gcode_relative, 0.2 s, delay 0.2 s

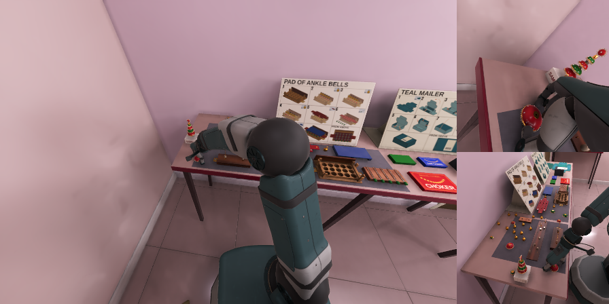R 540 328 -4, 0 0 -100, 84 54 0, 24, tips 16 20 107, 17 73 108, 6 44 66. Base. Camera 21 173 579, 70 0 -71, 0 -100 0

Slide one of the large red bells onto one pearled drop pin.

G91 G1 X-2.0 Y-15.8 Z41.5 A0.1 B0.1 C-1.4 S8.7
M100 (index) -0.8 0.9 0.3
M100 (middle) 0.0 1.0 -0.7
